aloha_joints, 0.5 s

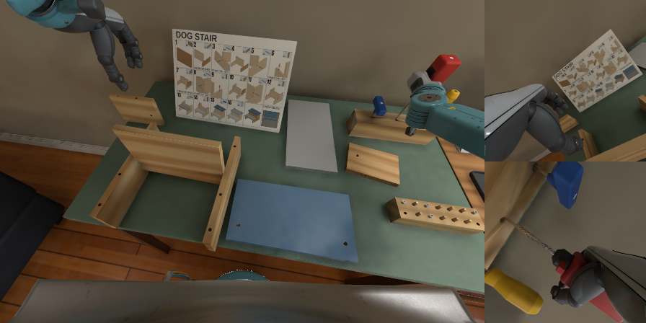R joints 70 53 -83 65 -22 -48 30, 670 -583 1007, 33 -94 -12, 94 32 6, 0, tips 21 29 123, 20 38 106, 6 31 86. L joints 81 49 -46 119 61 -102 53, 494 230 1143, 1 -1 -100, -100 1 -1, 58, tips 15 -10 124, 21 -83 125, 4 -83 125. Torso joints 323. Base. Camera 134 1 1366, 56 1 -83, 2 -100 0
[1.412, 0.854, -0.810, 2.073, 1.071, -1.787, 0.930, 0.61, 0.015, -0.010, 0.124, 0.021, -0.083, 0.125, 0.004, -0.083, 0.125, 1.229, 0.926, -1.447, 1.135, -0.378, -0.830, 0.518, 0.00, 0.021, 0.029, 0.123, 0.020, 0.038, 0.106, 0.006, 0.031, 0.086, 0.323, 0.000, 0.000, 0.000]

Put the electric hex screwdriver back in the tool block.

[1.411, 0.855, -0.810, 2.074, 1.071, -1.786, 0.930, 0.61, 0.015, -0.010, 0.124, 0.022, -0.083, 0.125, 0.004, -0.083, 0.125, 1.236, 0.920, -1.441, 1.099, -0.376, -0.799, 0.518, 0.00, 0.024, 0.048, 0.119, 0.020, 0.032, 0.103, 0.006, 0.026, 0.073, 0.323, 0.000, 0.000, 0.000]
